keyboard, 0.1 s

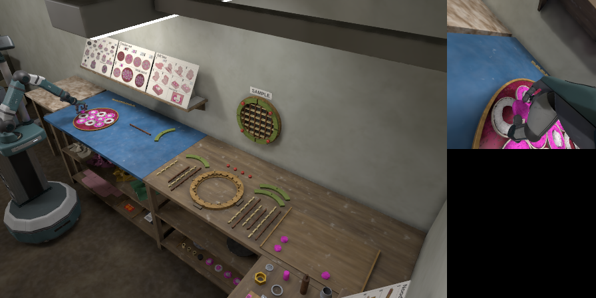R -1198 1348 2384, 0 100 0, 53 0 85, 20, tips 17 22 106, 17 71 108, 7 45 63. Base. Camera 1393, -1 59 81, 100 1 0

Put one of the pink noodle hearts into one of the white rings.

> f4 x15
